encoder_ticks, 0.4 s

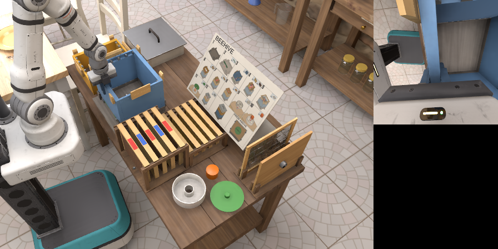R joints -27 16 143 -1 20 110, 343 140 178, 1 0 -100, 99 14 1, 18. Torso joints 520. Base. Camera 226 -966 1288, 25 56 -79, 91 -42 0
1745,2234,3676,2034,2279,3295,18,520,0,0,2048

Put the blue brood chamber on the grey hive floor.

1746,2238,3673,2034,2278,3293,29,520,0,0,2048
